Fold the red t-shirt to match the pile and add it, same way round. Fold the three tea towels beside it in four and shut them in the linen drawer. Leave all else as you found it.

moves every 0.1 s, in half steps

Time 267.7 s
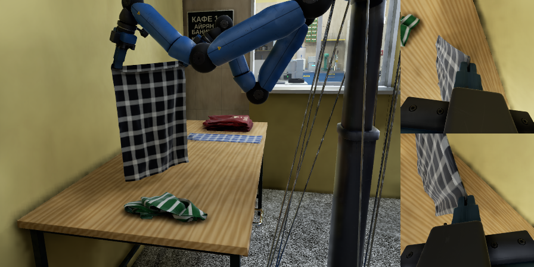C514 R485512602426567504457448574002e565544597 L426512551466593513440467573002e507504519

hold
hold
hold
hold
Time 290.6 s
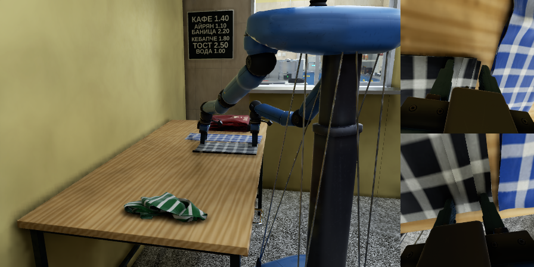C514 R583637716500600500524500597044e631584652 L505635735489594532525472593044e537555644

R503472508504500502500 L503476508
R501456503506500502500 L505462504499500497500
R499446502505500504500 L506456500497500497500
R500456500 L504464500
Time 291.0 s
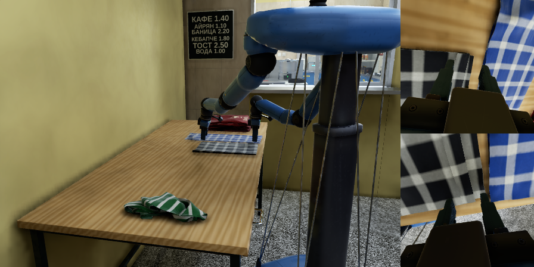C514 R583629717498600503524497597044e631584652 L506628736490594531525472593044e538558643

R502472501502500501500 L502476501498500499500
R500488500 L500488500
hold
R500500500
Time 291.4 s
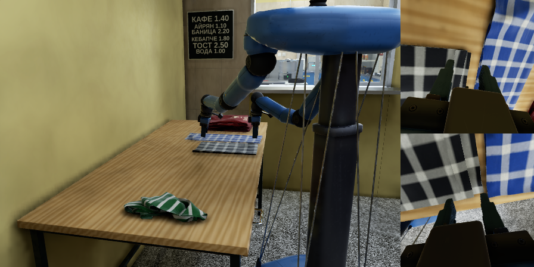C514 R583625717497600504524497597044e631584652 L507625736490595530524473593044e538558643

R500498500
R500498500500500500540 L501498498
R495502502500500500540 L500496494
R487508506500500500540 L500492485497500501500
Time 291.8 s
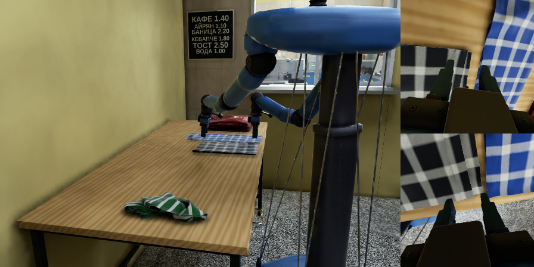C514 R583625718498600504524497597052e631583653 L507624736490595530525473593044e538559642

R477516510501500498536 L497484471494500500500
R469522513 L497480460494500498500
R468522515502500496500 L498478456494500498500
R471520512 L498478456492500499500
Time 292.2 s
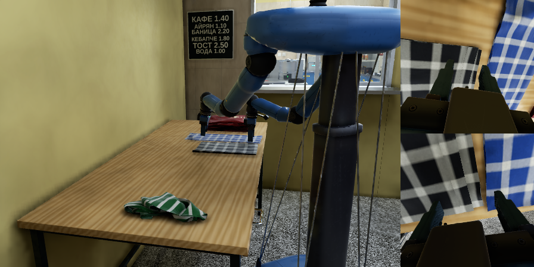C514 R577630721500600504523496597088e626579656 L506620728491596527524476594044e539567637

R480518507501500498500 L499480461492500499500
R490518504 L499484465
R495516502 L500484468496500500500
R496514500 L501484470
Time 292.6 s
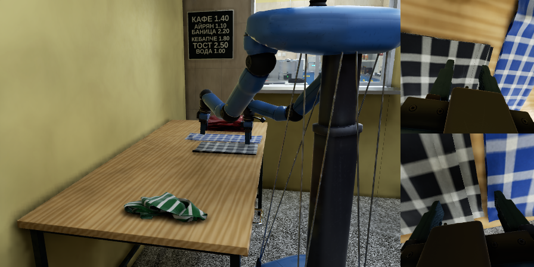C514 R574634722501600504523496597088e624577657 L506616720491597523524480595044e539571632

R496512500 L500486472
R496510500 L500488474
R498508499 L501490477498500499500
R500506500 L501492481
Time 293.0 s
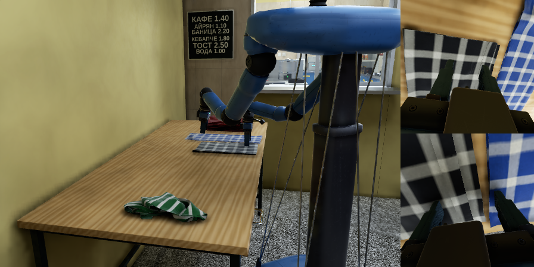C514 R573636722501600504523496597088e623577658 L506614714491597522524481595044e539575629

R500506500 L501494487
L500496494
hold
hold
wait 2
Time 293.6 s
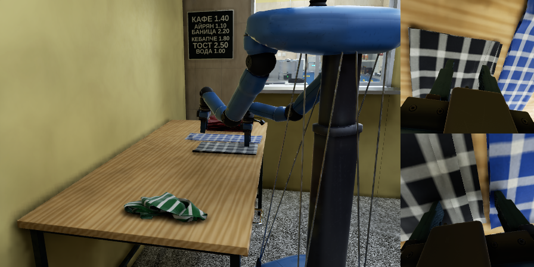C514 R573637722500600504523496597088e623576658 L506613712491597521524481595044e540576628

hold
L502498501
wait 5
R500498500
hold
R501498503
R501498503
R502498505
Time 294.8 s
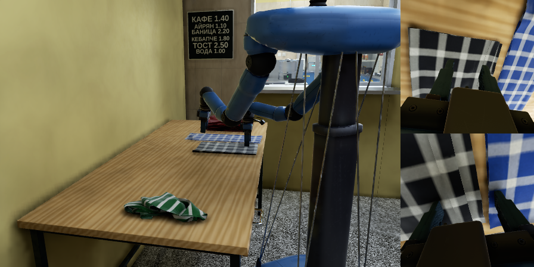C514 R573637723500600504523496597088e623576658 L506613713491597521524481595044e540576628

R501498507
R503498510
R504500512
R505500515
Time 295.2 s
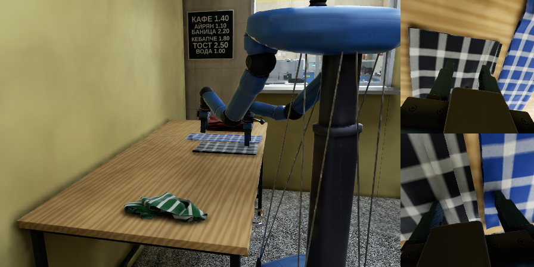C514 R573637725500600504523496597088e623575660 L506613713491597521524481595044e540576628

R504500517
R503500519
R504498517
R504498512
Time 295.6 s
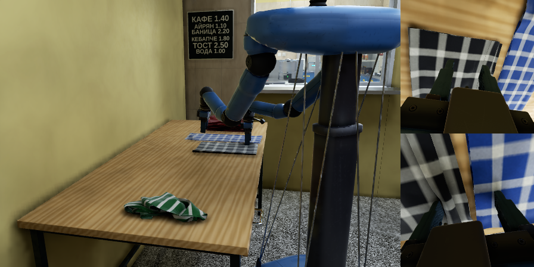C514 R574637729500600504523496597088e622572663 L506613713491597521524481595044e540576628

R503498510
R502500505
hold
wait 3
R500500500
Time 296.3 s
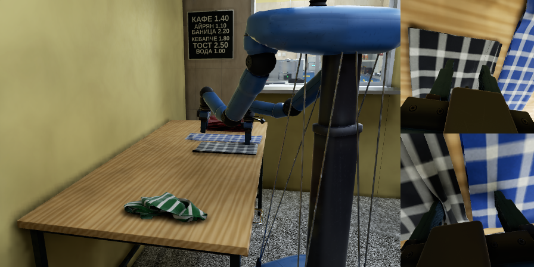C514 R575637730500600504523496597088e622571664 L506613713491597521524481595044e540576628

R500500504
R503498510
R504498512
R504498512
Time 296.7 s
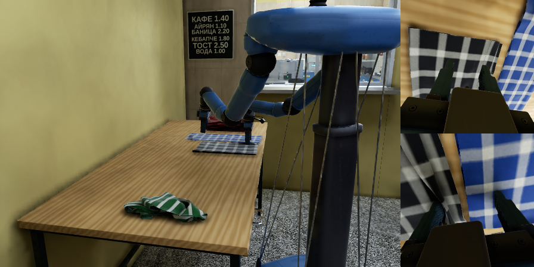C514 R575637732500600504523496597088e622570665 L506613713491597521524481595044e540576628

R504498512
R503500514
R503500514
R503498514
